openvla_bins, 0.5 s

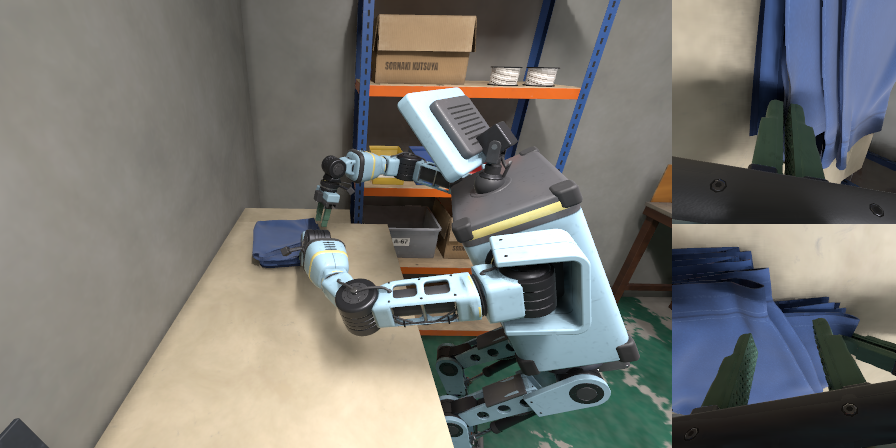R -55 -13 1228, -23 91 34, 42 41 -81, 47. L -120 114 1166, -31 30 90, -2 -95 31, 4. Base. Camera 676, 1 -89 -45

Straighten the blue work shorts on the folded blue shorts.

128 128 128 128 128 128 108 130 130 128 128 128 128 65 128 128 128
